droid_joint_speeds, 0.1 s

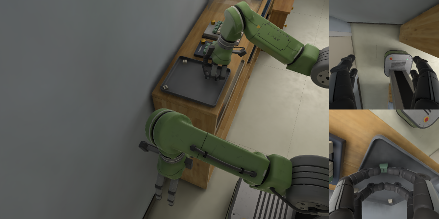R joints 5 -20 39 95 149 122 14, 470 -183 17, 26 17 -95, -54 84 0, 11, tips 18 -13 132, 18 14 132, -18 6 130, -18 -6 130. L joints 7 -31 71 74 118 150 -159, 419 242 63, 0 0 -100, 0 -100 0, 126, tips 18 74 147, 18 -74 147, -18 -74 147, -18 74 147. Torso joints 760. Base. Camera 284 452 749, 31 -48 -82, -90 -43 -9

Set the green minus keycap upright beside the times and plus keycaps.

[-0.07, -0.02, 0.05, 0.11, -0.19, 0.07, 0.48, 1.00, 0.000, 0.000, 0.000, 0.000, 0.000, 0.000, 0.000, 0.000, 0.000, 0.000, 0.000, 0.000, 0.00, 0.00, 0.00, 0.00, 0.00, 0.00, 0.00, 0.00, 0.000, 0.000, 0.000, 0.000, 0.000, 0.000, 0.000, 0.000, 0.000, 0.000, 0.000, 0.000, 0.000, 0.000, 0.000, 0.00]
